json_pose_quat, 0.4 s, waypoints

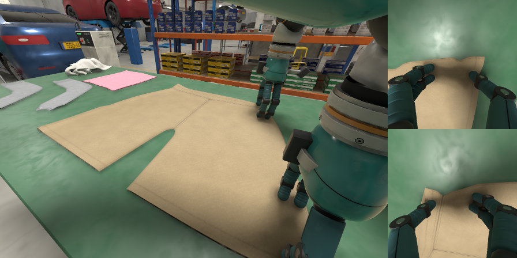R 629 -216 839, 3 5 -100, -98 19 -2, 66, tips 0 -41 146, 12 45 147, -12 40 147. L 288 -130 838, 0 -1 -100, -87 49 -1, 65, tips 0 41 145, 12 -42 147, -12 -42 147. Base. Head 0 34. Camera 196 0 1050, 83 0 -56, 0 -100 0
{"right": {"position": [0.629, -0.216, 0.839], "rotation": [0.025, -0.637, 0.770, 0.009], "gripper": 0.066, "thumb": [0.000, -0.041, 0.146], "index": [0.012, 0.045, 0.147], "middle": [-0.012, 0.040, 0.147]}, "left": {"position": [0.288, -0.130, 0.838], "rotation": [0.000, 0.505, -0.863, 0.004], "gripper": 0.065, "thumb": [0.000, 0.041, 0.145], "index": [0.012, -0.042, 0.147], "middle": [-0.012, -0.042, 0.147]}, "base": [0.000, 0.000, 0.000], "head": [0.000, 0.600]}

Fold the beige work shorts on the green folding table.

{"right": {"position": [0.631, -0.217, 0.836], "rotation": [0.029, -0.637, 0.770, 0.005], "gripper": 0.050, "thumb": [0.000, -0.034, 0.145], "index": [0.012, 0.040, 0.146], "middle": [-0.012, 0.032, 0.146]}, "left": {"position": [0.288, -0.129, 0.836], "rotation": [0.002, 0.505, -0.863, 0.000], "gripper": 0.037, "thumb": [0.000, 0.026, 0.145], "index": [0.012, -0.026, 0.147], "middle": [-0.012, -0.027, 0.147]}, "head": [0.002, 0.600]}
